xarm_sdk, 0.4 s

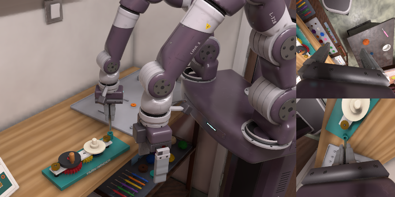R 374 -242 117, -4 -10 -99, 94 -33 0, 9. L 379 169 232, 0 0 -100, 0 100 0, 94. Base. Camera 622 717 743, -33 -81 -48, -93 36 5
right.set_servo_cartesian([374.2, -242.2, 116.9, -179.8, 6.2, 70.9])
right.set_gripper_position(85)
left.set_servo_cartesian([378.6, 169.2, 232.4, 179.9, -0.1, 180.0])
left.set_gripper_position(850)
base.move(0.0, 0.0, 0.0)

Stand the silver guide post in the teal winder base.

right.set_servo_cartesian([375.3, -239.7, 113.9, -179.8, 5.8, 70.8])
right.set_gripper_position(0)
left.set_servo_cartesian([378.4, 169.0, 232.6, 180.0, -0.1, 180.0])
